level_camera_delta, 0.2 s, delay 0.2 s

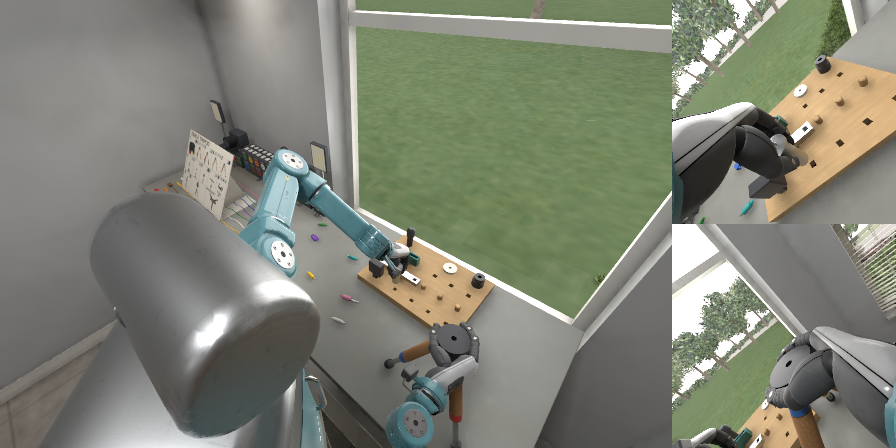R 208 630 369, 9 9 99, 100 1 -9, 35, tips 16 21 123, 24 74 124, 7 68 125. L 141 753 640, 0 100 -1, -71 -1 -70, 16, tips 16 -32 124, 24 -62 125, 7 -63 125. Base. Camera 863, -4 65 76, 100 6 0

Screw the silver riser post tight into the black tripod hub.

R500501500500500498485t497520496i499489499m500491497 L502468490500502500485t501484495i499509497m500509496 B500500500
